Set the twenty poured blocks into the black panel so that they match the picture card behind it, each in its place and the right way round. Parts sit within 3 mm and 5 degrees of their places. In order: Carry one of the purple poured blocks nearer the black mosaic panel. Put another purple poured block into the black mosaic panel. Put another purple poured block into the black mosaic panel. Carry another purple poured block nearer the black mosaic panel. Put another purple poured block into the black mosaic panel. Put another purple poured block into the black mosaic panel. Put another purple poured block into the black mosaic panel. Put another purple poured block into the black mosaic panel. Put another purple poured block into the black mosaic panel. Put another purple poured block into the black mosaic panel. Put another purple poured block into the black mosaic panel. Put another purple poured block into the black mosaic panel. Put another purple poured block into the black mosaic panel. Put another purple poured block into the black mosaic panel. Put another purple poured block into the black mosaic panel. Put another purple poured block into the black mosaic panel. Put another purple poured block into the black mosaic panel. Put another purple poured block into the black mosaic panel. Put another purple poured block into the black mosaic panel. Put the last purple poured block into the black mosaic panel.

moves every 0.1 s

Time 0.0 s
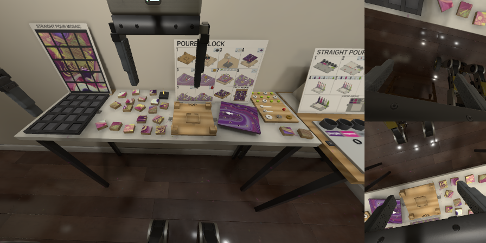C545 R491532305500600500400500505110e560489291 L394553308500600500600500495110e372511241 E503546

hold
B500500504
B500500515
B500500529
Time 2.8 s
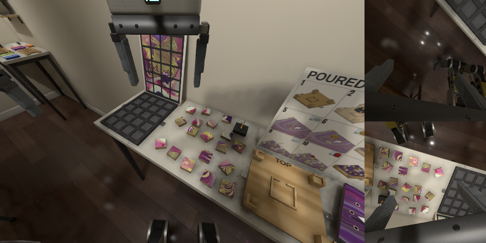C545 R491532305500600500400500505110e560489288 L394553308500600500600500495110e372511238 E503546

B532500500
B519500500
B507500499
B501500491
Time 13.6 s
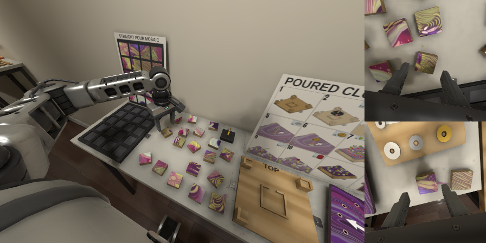C543 R653598214499600500587501450058e607526161 L481598343500600500421500438058e413549319 E525544

R503502499
hold
hold
R500500501500500500500
R500502501 L500502500
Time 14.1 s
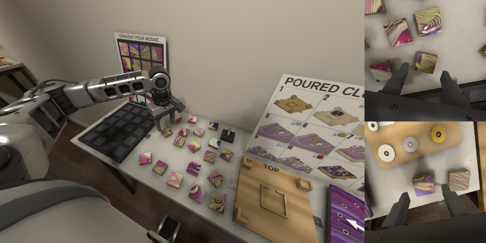C543 R654598213500600500586500449058e607526161 L481598343500600500421500438058e413549319 E525544

R498512501 L500512499500499500500
R497523501 L500523498
R497524501 L500524499
R499518500 L500518500
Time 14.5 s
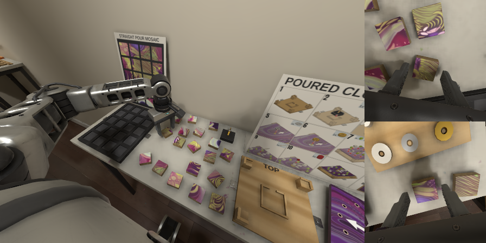C543 R653606214500600500586500449058e608526162 L481606343500600500422500438058e413551319 E525544

R500509500 L500510500
R500504500500500500460 L500503500500500500460
R500501500500500500460 L500500500500500500460
R500500500500500500460 L500500500500500500460
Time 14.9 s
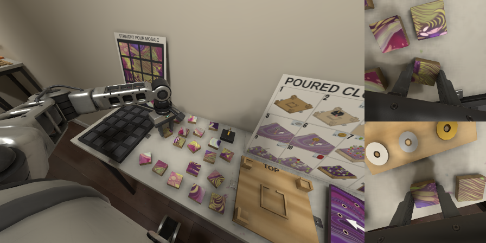C543 R653608214500600500586500449041e609526163 L481608343500600500422500438041e413552318 E525544

R500500500500500500490 L501500500500500500490
R500497500500500500490 L501498500500500500490
R500486500500500500490 L500491500500500500490
R497474502500499500500 L498482500500498500500
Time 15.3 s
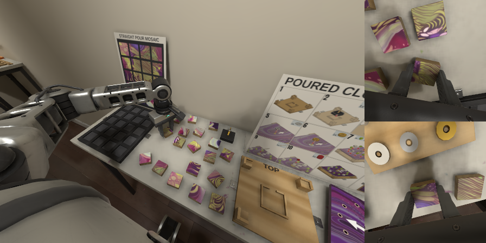C543 R653606214500600500586500449041e608526163 L481607343500600500422500438041e413552318 E525544

R484472515500493500500 L491474504500491500500
R469478530500487500500e501503501 L483473508500482500500
R458488540500483500500e505505506 L474482514500473500500
R452496543500480501500e510506512 L469493517500468500500
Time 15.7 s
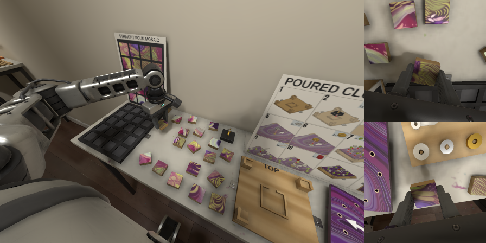C543 R641596225501600500593499464041e608526162 L475597346500600500440500420041e409547317 E525544

R448500543499478501500e514508518 L468499517500465500500
R449500543500477500500 L469500516500465500500
R448500541500476500500 L470500515500465500500
R447500540500475501500 L471500515500465500500
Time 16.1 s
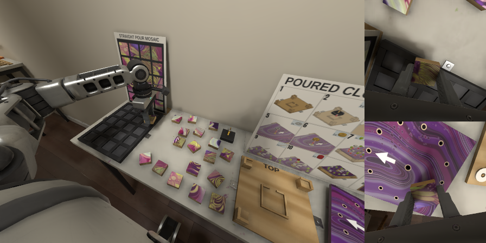C543 R619596243501600500600499498041e615530172 L461596353500600500488500401041e402545312 E525544

R447500540500473501500 L472500514500465500500
R446501539500472501500 L472500514500465500500
R445501538500472501500 L471500515500465500500
R445500537500472500500e511515562 L471500515500465500500
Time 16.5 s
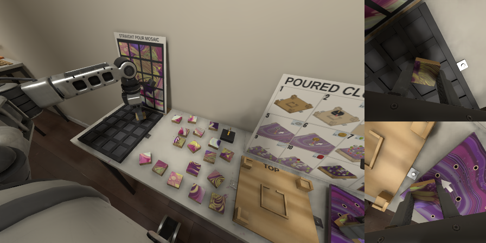C543 R595596260500600499592500538041e623538194 L449596360501600500540500408041e397543309 E525544

R445500537501471500500 L469501516500465501500
R444500536501471500500 L468501517500466501500
R443500534500471501500 L468503516500468500500
R443500533500471501500 L471505515501473500500
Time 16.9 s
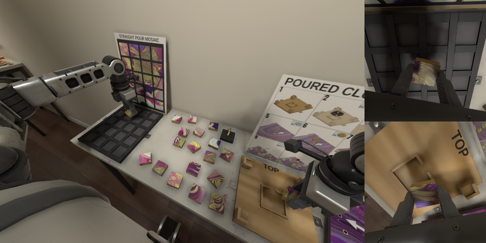C543 R574597274501600500572500570041e622544224 L437597366500600500576500435041e395542307 E525544

R442500533500471500500e475506569 L480510510501482500500
R441500532500472500500 L490513505500490500500e500501500
R440499531500473501500 L496509502500495500500e501499502
R440500530501473501500
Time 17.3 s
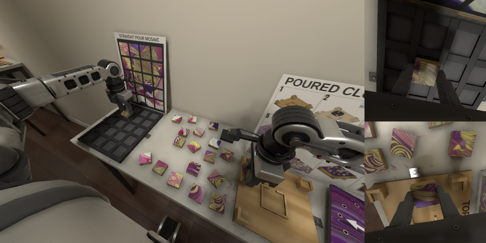C543 R549597288501600499536501593041e608546253 L429601370500600500590500456041e395542306 E525544

R440500529501474501500
R440500528500476501500
R439500527500477500500
R439500526501478500500
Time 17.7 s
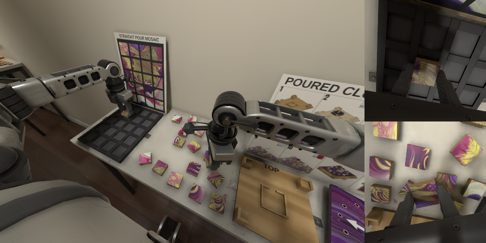C543 R520597302501600499494501600041e585546273 L429601370500600500590500456041e395542306 E525544

R440502524501481501500
R445505521501484501500
R462512514501488501500
R480517507501493501500
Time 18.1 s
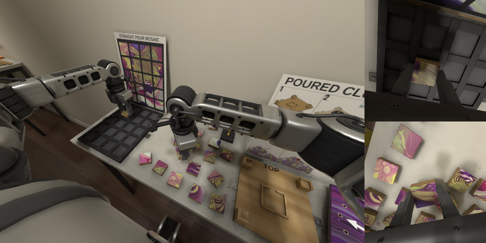C543 R498599310501600500470501595041e563545281 L430601370500600500590500456041e395542306 E525544

R493513503500497501500
hold
hold
hold
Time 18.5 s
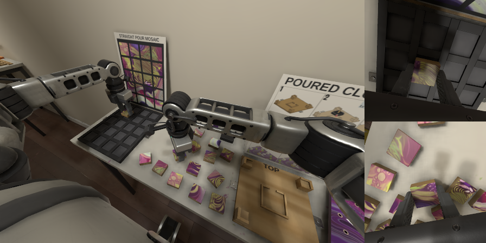C543 R496602311500600500467500594041e561547281 L430601370500600500590500456041e395542306 E525544

R500506500 L500505500
R500512500 L500509500
R500513500 L500509500
R500510500 L500506500
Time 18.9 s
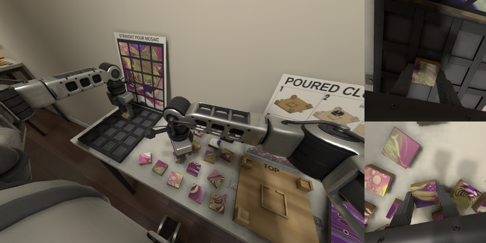C543 R496607311500600500468500595041e561549280 L429604370500600500590500456041e395543306 E525544

R500507500 L500505500
R500505500 L501506500
R500503500
L500501500
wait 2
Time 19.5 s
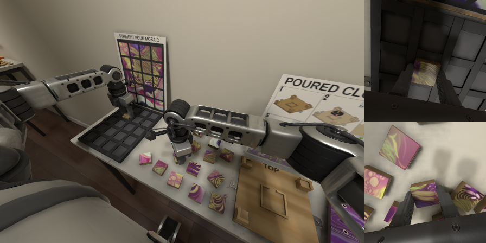C543 R496608311500600500467500595041e561550280 L430606370500600500590500456041e395543306 E525544

R500502500500500500517 L500501500500500500510
L500501500500500500508
hold
hold
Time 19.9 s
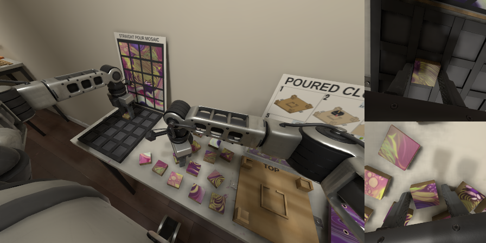C543 R496609311500600500467500595058e561550280 L430606370500600500590500456049e395543306 E525544

R500492500 L500495500
R500478500 L500486500
R513473495500504500500 L506480495500501500500
R535478487500510500500 L517482485500504500500
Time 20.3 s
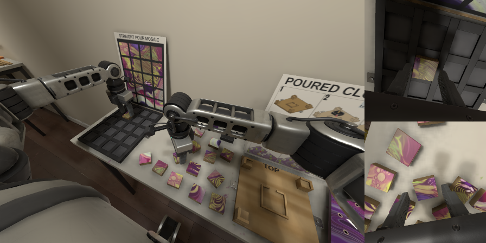C543 R496603311500600500468500595058e564546280 L430602369500600500590500456049e395542306 E525544

R552487481500515500500e552500485 L528488476500507500500
R559494476499518500500 L535494470500510500500
R561499473499520500500 L538499466499512500509
R562500472499522500500 L540500465499514500500
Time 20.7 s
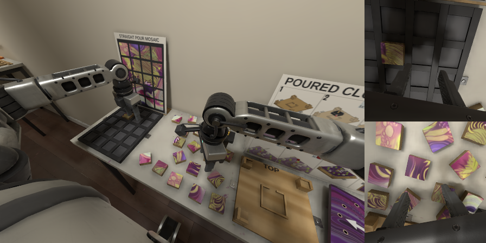C543 R522598301500600500495500600058e588547271 L444598356500600500583500444054e394542305 E525544

R561501471499524500500 L540500465499515500500
R561501470499525500500 L540500466500515500500
R560501469499525499500 L539500466500516500500
R560500468499526499500 L540499466499516500500e515507514
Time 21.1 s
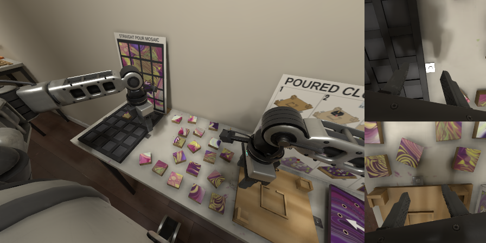C543 R545598290499600500526500597058e610547250 L460598343500600500570500428058e397545308 E525544

R559500468500527500500 L540499466499516500500
R559501467500528500500 L540499465500515500500
R559501466499528500500 L540500465500514500500
R558500466499529500500 L539500466500514500500
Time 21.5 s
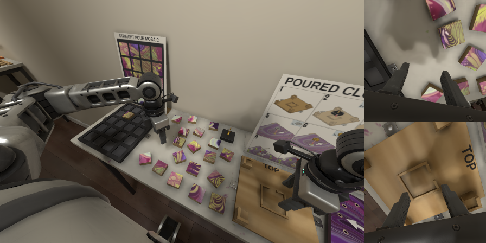C543 R573598274499600500566500575058e623544220 L479597326500600500549500413058e408549316 E525544

R557500466499529499500 L537500468500513500500
R556500464499528499500 L535499470499510499500
R556500463500528500500 L528500476499507499500
R556500463500528500500 L518503484500504500500
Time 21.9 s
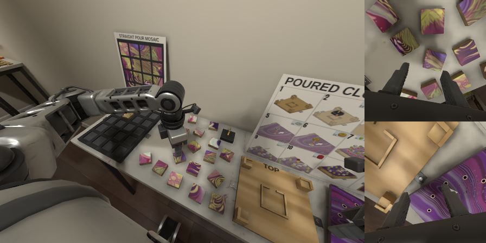C543 R598598258499600500592500540058e622536190 L493597313500600500535500406058e423555322 E525544

R556499462500528499500 L510503492500502500500
R555499462500528499500 L504502497
R554500461500527500500
R554500460499526500500e483491470
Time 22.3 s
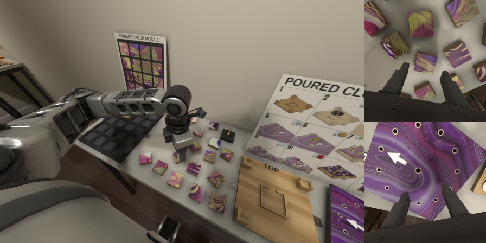C543 R621598242500600501600500499058e614529171 L496598311500600500533500406058e426556323 E525544

R553500459499525500500
R552500459500524500500
R552500458500523499500
R552499458499522499500
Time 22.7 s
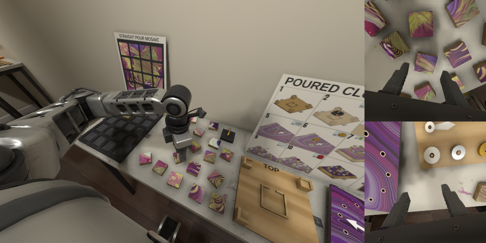C543 R644598224499600500593501463058e608526163 L496598311500600500533500406058e426556323 E525544

R550499458499519499500e498502497
R547500459500517500500
R539501465500514500500
R527503475500509499500
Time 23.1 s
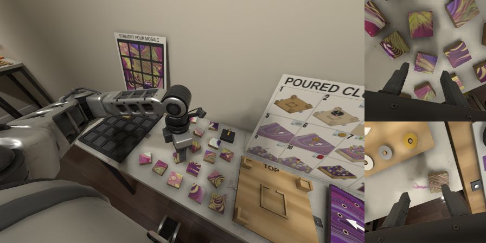C543 R664598206499600500580501440058e609527163 L496598311500600500533500406058e426556323 E525544

R514503486500504499500
R506502495
hold
R500500501
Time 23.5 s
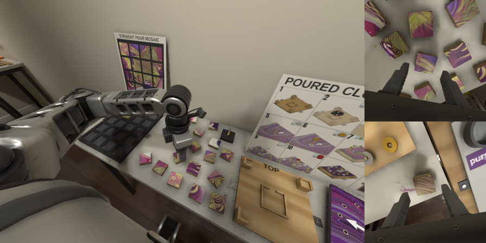C543 R668598202500600500578500437058e609527164 L496598311500600500533500406058e426556323 E525544

hold
hold
R499512501500501500500 L500512499500501500500
R499524501 L501524499
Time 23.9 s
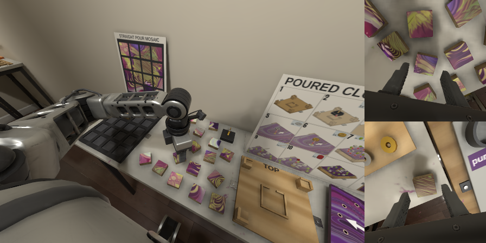C543 R668602203500600500578500437058e609527164 L496602311500600500532500405058e426557323 E525544

R499525501 L501525500
R500518500 L500518500
R500509499 L499510499
R500503500500500500460 L500503500500500500460
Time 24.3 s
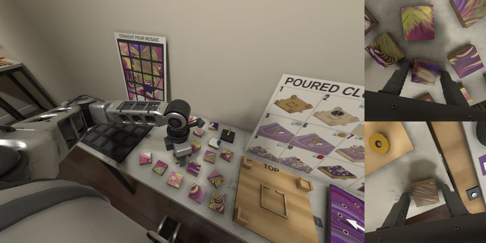C543 R668608203500600500578500437058e611528166 L496608311500600500532500405055e425560321 E525544

R500501500500500500460 L500500500500500500460
R500500500500500500460 L500500500500500500460
R500500500500500500490 L500500500
R500497500500500500490 L500498500
